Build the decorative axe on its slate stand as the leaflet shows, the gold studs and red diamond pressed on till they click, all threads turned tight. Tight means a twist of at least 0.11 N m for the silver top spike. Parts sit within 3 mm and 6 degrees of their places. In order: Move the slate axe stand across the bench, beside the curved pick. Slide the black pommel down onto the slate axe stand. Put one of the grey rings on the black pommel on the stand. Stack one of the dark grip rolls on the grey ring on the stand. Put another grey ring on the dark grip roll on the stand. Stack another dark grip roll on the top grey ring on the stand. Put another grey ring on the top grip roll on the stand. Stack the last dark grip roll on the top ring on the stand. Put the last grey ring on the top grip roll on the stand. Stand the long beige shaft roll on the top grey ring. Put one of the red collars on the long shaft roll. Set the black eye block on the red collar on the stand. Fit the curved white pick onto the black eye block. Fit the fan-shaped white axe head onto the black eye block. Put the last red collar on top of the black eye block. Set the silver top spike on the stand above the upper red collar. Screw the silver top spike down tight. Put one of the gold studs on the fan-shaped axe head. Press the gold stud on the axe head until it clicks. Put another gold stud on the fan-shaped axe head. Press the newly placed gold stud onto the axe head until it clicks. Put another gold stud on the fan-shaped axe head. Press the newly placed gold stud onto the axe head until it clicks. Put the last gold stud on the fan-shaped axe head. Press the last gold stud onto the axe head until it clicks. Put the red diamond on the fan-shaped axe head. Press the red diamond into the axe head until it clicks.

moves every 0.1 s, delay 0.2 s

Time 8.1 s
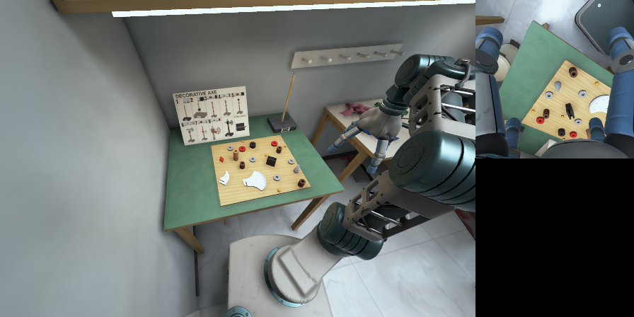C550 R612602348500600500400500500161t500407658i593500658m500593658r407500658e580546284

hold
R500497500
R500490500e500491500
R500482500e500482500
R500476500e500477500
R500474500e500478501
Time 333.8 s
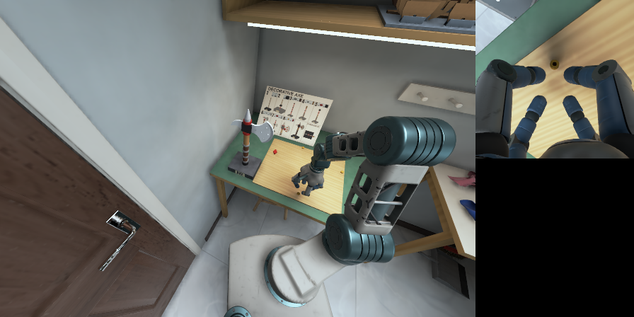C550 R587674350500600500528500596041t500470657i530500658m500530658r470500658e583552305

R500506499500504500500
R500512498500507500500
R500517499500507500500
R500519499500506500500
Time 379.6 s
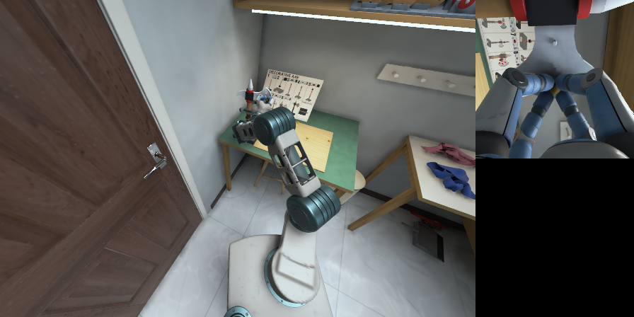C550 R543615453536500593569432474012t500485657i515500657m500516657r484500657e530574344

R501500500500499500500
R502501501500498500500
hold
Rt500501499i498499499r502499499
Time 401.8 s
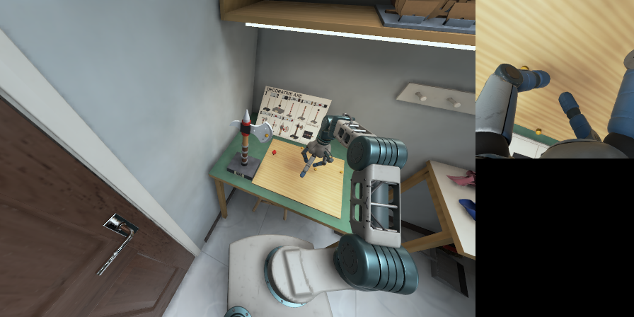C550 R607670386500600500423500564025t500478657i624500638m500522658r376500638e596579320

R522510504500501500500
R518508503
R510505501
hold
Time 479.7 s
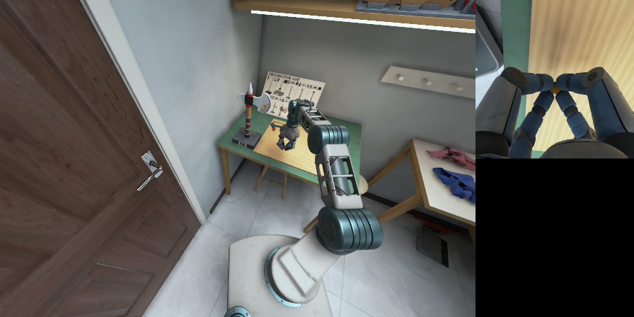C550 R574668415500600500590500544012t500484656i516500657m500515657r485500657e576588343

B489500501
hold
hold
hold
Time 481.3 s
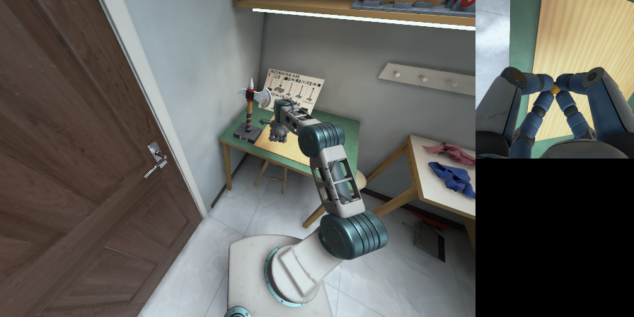C550 R561654424520592534584466541012t500485656i516500657m500515657r485500656e560577333

R473464509521497486500
R474464509522497486500e473501488
R475464510522498485500e473505491
R478464511522498485500e473510496
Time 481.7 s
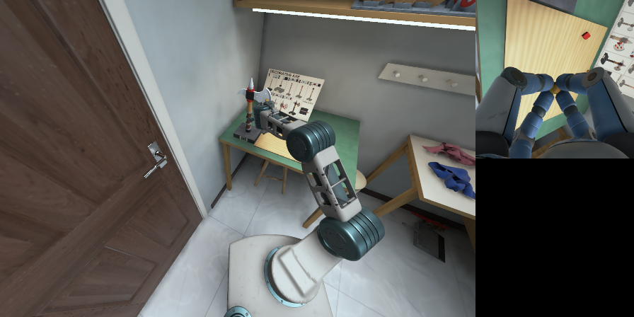C550 R550638429534573560574440531012t500485656i516500657m500515657r485500656e549575327

R478463513523498484500e472511501
R482464515524499484500e473516505
R483465517524499484500
R487469518522499486500
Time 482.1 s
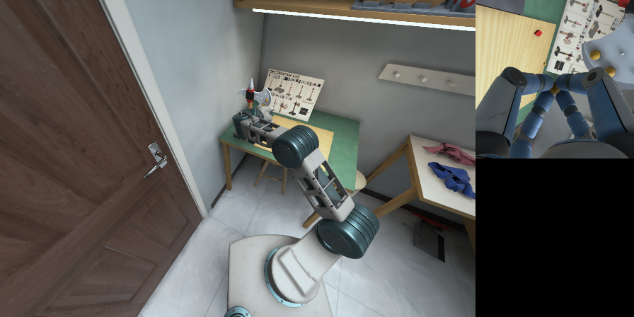C550 R541623434544542579558419511012t500485656i516500657m500515657r485500656e538579327

R491473517519500488500
R494479515516500491500
R495485511512500493500
R498492506
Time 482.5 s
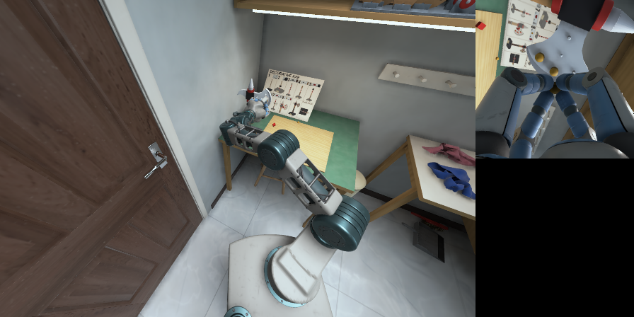C550 R536610441549510587542410487012t500485656i516500657m500515657r485500656e531587332

hold
hold
hold
hold
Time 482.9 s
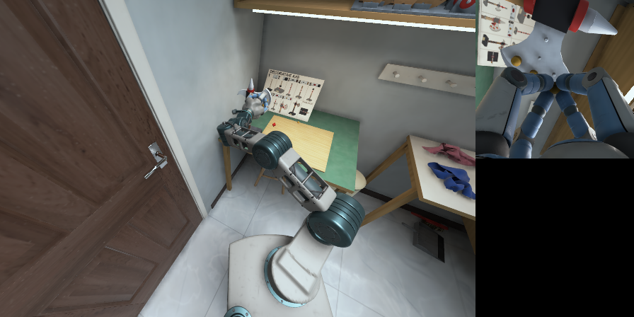C550 R536607444549501587538410480012t500485656i516500657m500515657r485500656e530589334

R500500501501500500500
hold
R502501504
R504501507
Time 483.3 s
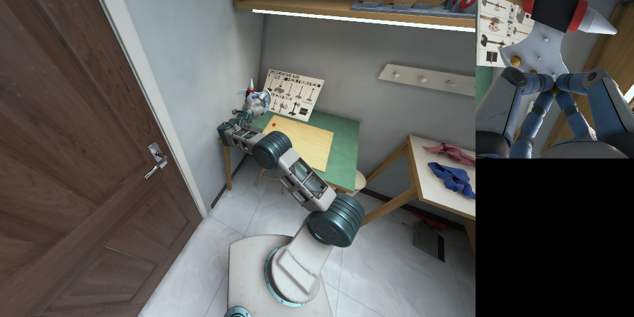C550 R536607444549500587538410479012t500485656i516500657m500515657r485500656e530589334

R505501510
R505501511
R505501509
R504500507501499500500
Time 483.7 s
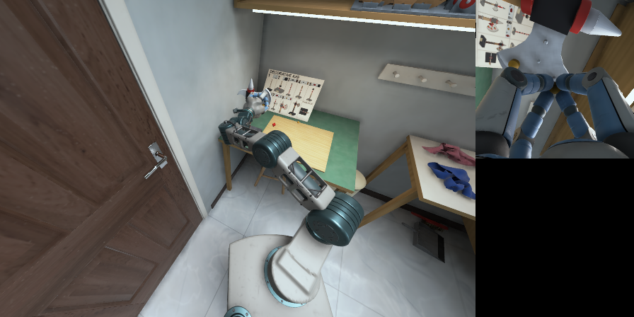C550 R538607448549500587538410479012t500485656i516500657m500515657r485500656e530590337

R502500504
hold
Ri496499498m499496498r502499499
hold
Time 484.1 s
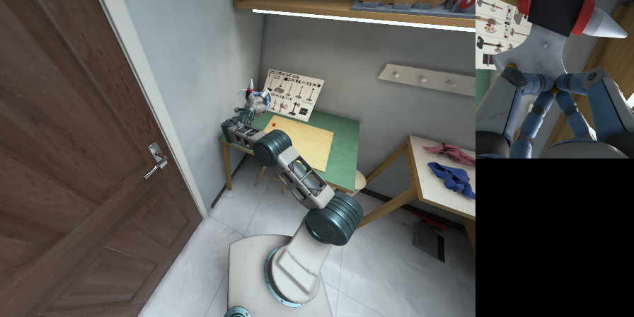C550 R539608450548499588538410478012t500485656i516500657m500515657r485500656e531591338

hold
R502499501499500500500i497499498m499496498r502499499
R502499502i497499498m499496498r503499499
R503499503i497499498m499496498r503499499
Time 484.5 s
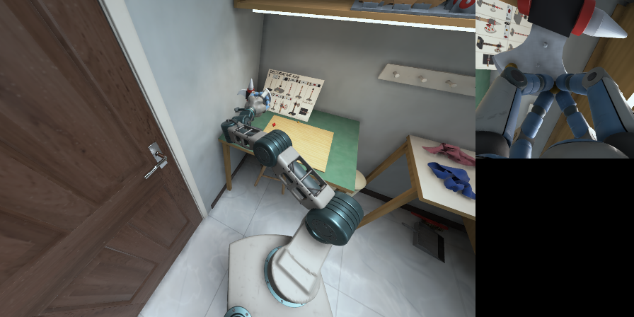C550 R539607450548500588538410479012t500485656i516500657m500515657r485500657e531590338

R502500504t500502500i497499499m499496499r503499500
R503500504500498500500i497499499m499496499r502499500
R504500504500496500500i497499499m499496498r502499499
R505499504500494500500i496499499m499496498r502499499
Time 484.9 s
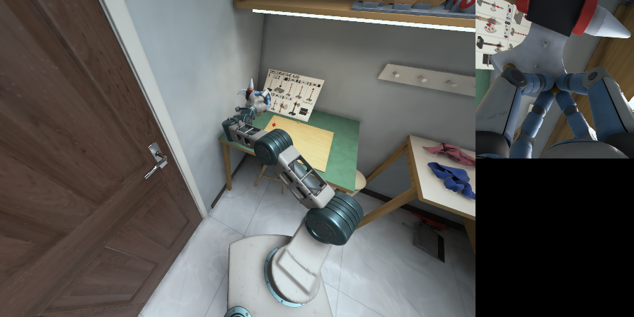C550 R540607451547500588538410480012t500484657i516500657m500515657r485500657e532590338

R505500505500492500500i496499499m499496498r503499499
R504500505500492500500i496499499m499497499r503499499
R504499503500494500500i497499498m499497498r503499498
R502499502i497499498m499497498r502499498
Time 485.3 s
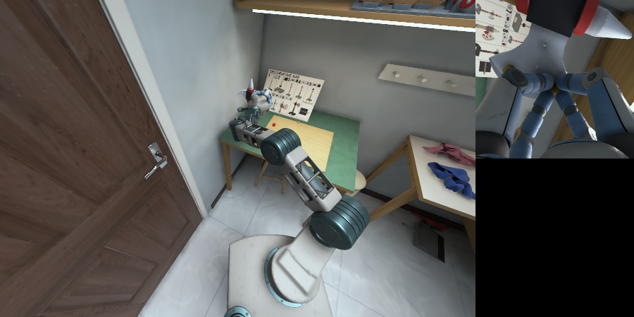C550 R542607453539500592540410483012t500484657i516500657m500515657r485500657e538587336

R501498501i497499498m499497498r502499498
R501498500i496499499m499497499r502499499
R502499499i497499499m499497499r502499500
R502501500i497499499m499497499r502499500
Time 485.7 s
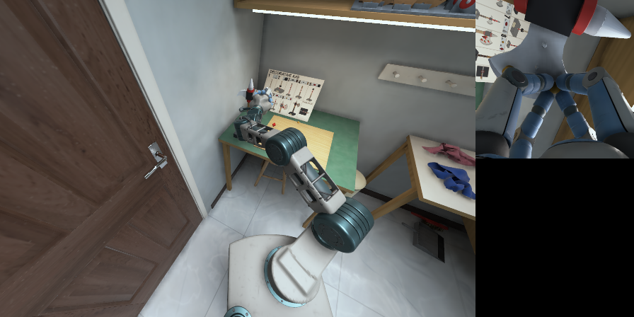C550 R542607454536500593540410485012t500484657i516500657m500515657r485500656e540586335

Ri496499498m499497498r502499499
R500501500t500503498i496498498m499497498r502499498
Ri496498498m499497498r502499498
R499500501i497499498m499497499r502499499
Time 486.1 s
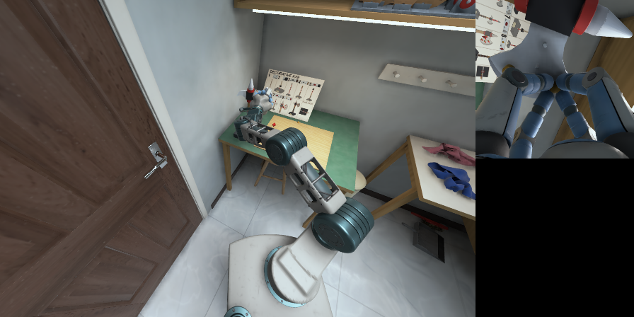C550 R542607454536500593540410484012t500485657i516500657m500515657r485500657e540586335

Rt500502499i497499498m499497499r502499499
R499499501i497499499m499497499r502499500
R499498500i497499498m499496498r503499499
R500498500i497499498m499496498r503499499
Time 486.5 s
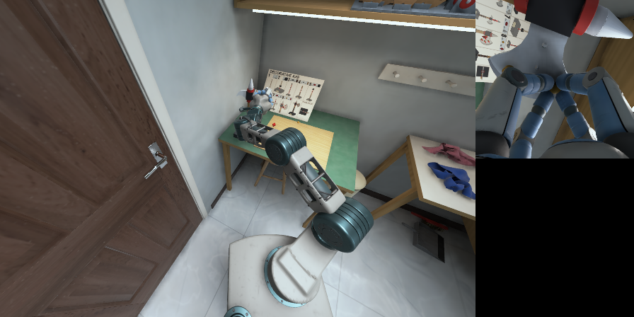C550 R542607454537500593540410484012t500485656i516500657m500516657r485500657e540587336

R501499500500499500500i497499499m499496499r503499499
R502500500500498500500i497499499m499497499r502499499
R502501501i497499499m499497499r502499499
R502501501500499501500i496499499m499497498r502499499
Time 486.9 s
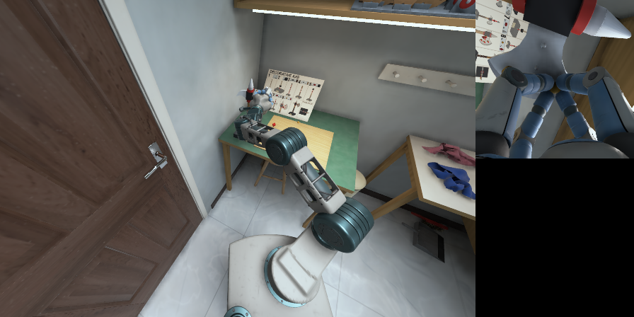C550 R542607454535500594540410485012t500485657i516500657m500515657r485500657e541586335

Ri497499499m499497499r502499499
Rt500501500i499500500m500499500r501500500
R500500500t500499500i501500500m500501500r499500500
Rt500497500i503500500m500503500r497500500
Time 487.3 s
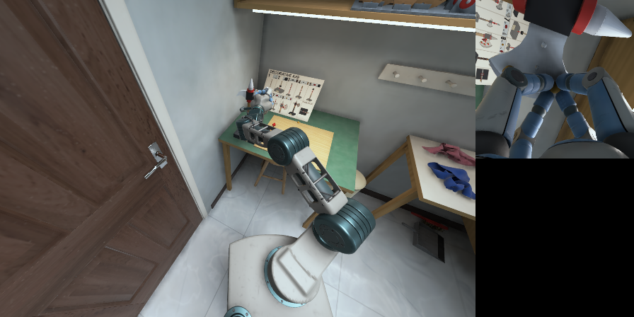C550 R542607455534501594541410485012t500485657i516500657m500516657r485500657e541586335

hold
hold
hold
hold
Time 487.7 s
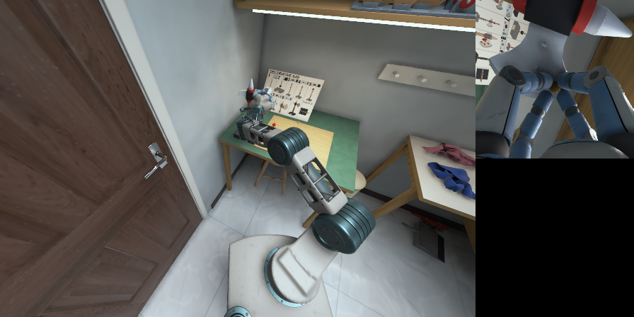C550 R542607455534501594541410485018t500482657i519500657m500518657r483500657e541586335

hold
hold
hold
R499500500
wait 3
R499500498
R498500495
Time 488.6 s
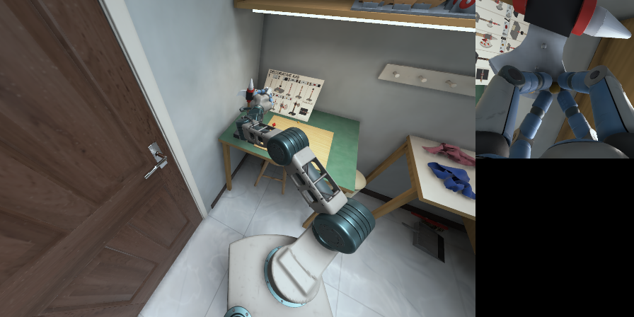C550 R542607455534501594541410485018t500482657i519500657m500518657r482500657e541586335

R497499491
R496499487m500501500r499500500
R495499485t500499500r498500500
R495499487
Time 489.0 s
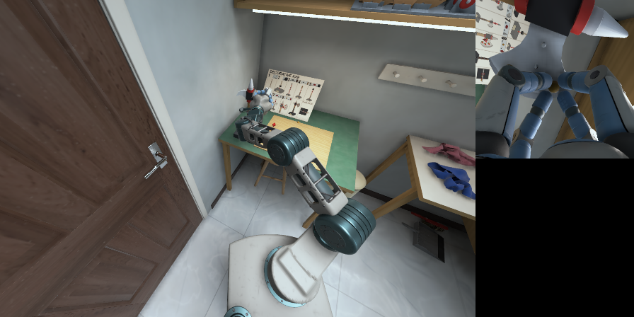C550 R541607452534501594541410486018t500482657i519500657m500518657r482500657e541585333

R497500492m500501500
Ri501500500
hold
hold
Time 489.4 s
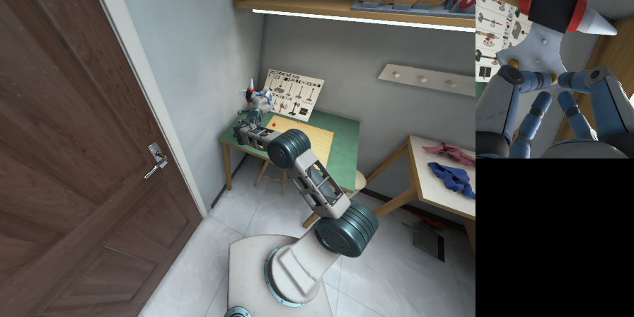C550 R540607447534500594541410485020t500481657i519500657m500519657r480500657e541584330

hold
Rt500496502i506500503m500504501r494500503
Rt500478507i528500507m500521506r474500507
Rt500453507i561500504m500548507r430500502
Rt500446502i591500484m500560501r409500484
